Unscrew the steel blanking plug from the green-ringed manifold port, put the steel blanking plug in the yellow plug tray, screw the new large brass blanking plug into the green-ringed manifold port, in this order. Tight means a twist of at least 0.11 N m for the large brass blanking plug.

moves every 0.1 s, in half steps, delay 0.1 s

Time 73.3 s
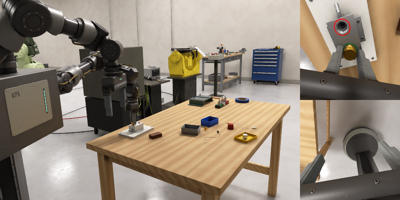C513 R468563473500600500471500404110e419480428 L471623613500600500537500407026e420528634

L498500499500508500500
L498500499500546500500
L498500499500588500500
L500500500500608500500e504482495
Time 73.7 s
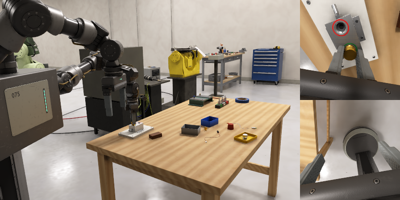C513 R468563473500600500471500404110e419480428 L471623612500600500524500403025e420528634

L500500500500610500500
L500500500500608500500
L500500500500610500500
L500500500500610500500
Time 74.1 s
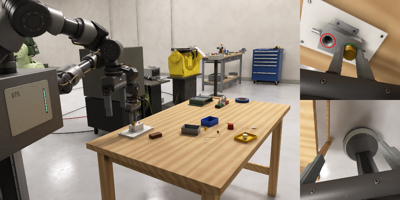C513 R468563473500600500471500404110e419480428 L471623612500600500446500416025e421525633

L499500502500610500500
L499500502500610500500
L499500502500610500500
L499500502501610498500
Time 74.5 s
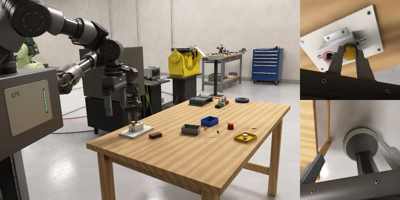C513 R468563473500600500471500404110e419480428 L471623612500600500402500482025e422522632

L501500503501610498500
L501500503500610500500
L502500501501610498500e508478490
L502500501501610498500
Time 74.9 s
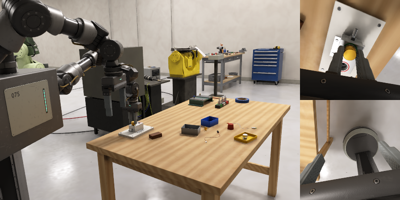C513 R468563473500600500471500404110e419480428 L471623612499600500420500559025e423520631

L502500501501612498500
L502500501501612498500
L502500501501612498500
L502500501501610498500
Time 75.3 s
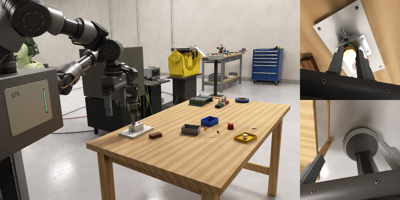C513 R468563473500600500471500404110e420480428 L471623612500600500489500599025e425515629

L502500501501608498500
L502500501500610500500
L503500499500610500500
L503500499501608498500
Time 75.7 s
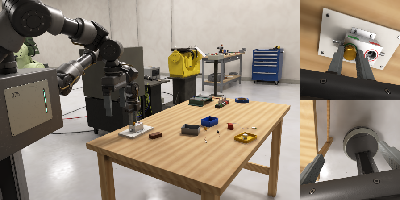C513 R468563473500600500471500404110e420480428 L471624613499600500566500575025e427512627

L501500498501610498500
L501500498500612500500e514478483
L501500498500604500500
L501500498500566500500
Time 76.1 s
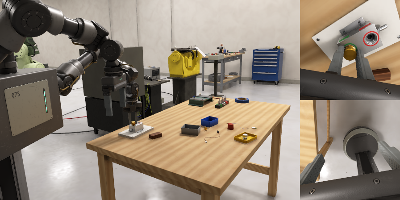C513 R468563473500600500471500404110e420480428 L471624613500600500600500504025e429508624

hold
hold
hold
L501500498500500500510
hold
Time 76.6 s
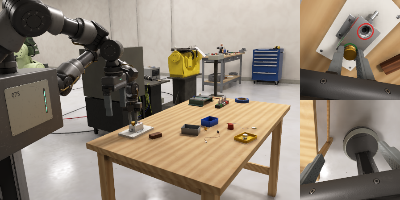C513 R468563473500600500471500404110e420480428 L471624613500600500597500475025e431507622

hold
hold
L498498499500474500500
L498498499500432500500
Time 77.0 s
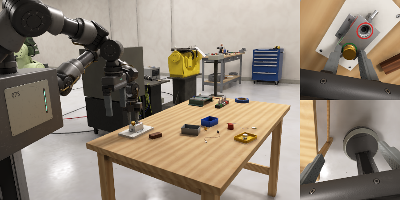C513 R468563473500600500471500404110e420480428 L471624612500600500597500475035e431507622

L500500500500402500500
L502500501500390500500
L500500500500390500500
L500500500500390500500
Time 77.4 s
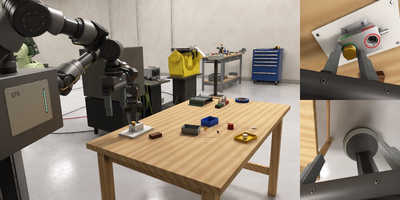C513 R468563473500600500471500404110e420480428 L471624612499600500593501538035e429510625

L498500499500390500500
L498500499500390500500
L500498500500390500500
L500500500500388500500
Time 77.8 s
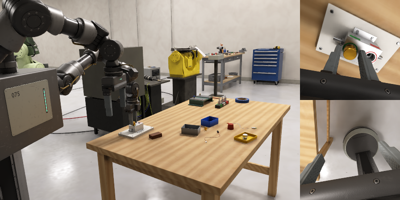C513 R468563473500600500471500404110e420480428 L471624612500600500545501589035e426514628

L500500500500392500500e496512505
L498500499500392500500
L498498499500390500500
L501500498500388500500
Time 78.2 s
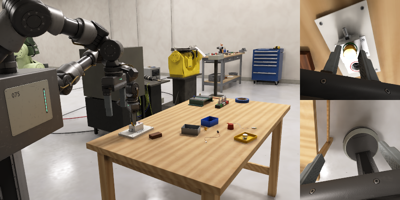C513 R468563473500600500471500404110e420480428 L471624613500600500466500594035e424517630

L500500500499390502500
L500500500499390502500
L500500500500390500500
L500500500500390500500
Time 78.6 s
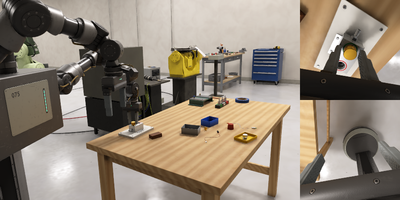C513 R468563473500600500471500404110e420480428 L471624612500600500404500528035e423521632

L498500499500390500500
L500498500500390500500
L500498500499390502500
L500500500499390502500
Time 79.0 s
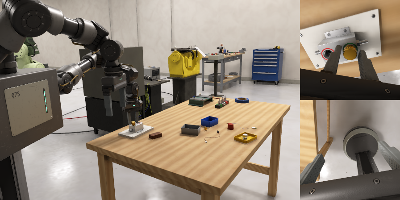C513 R468563473500600500471500404110e420480428 L471624613500600500414500449035e421524633

L500500500500390500500
L500500500500390500500
L498500499500388500500
L499500497500388500500
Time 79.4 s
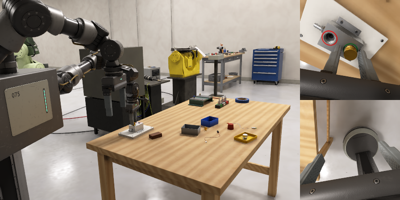C513 R468563473500600500471500404110e420480428 L471623613500600500468500405035e421527634

L501500498500414500500
L500500500500458500500
hold
hold
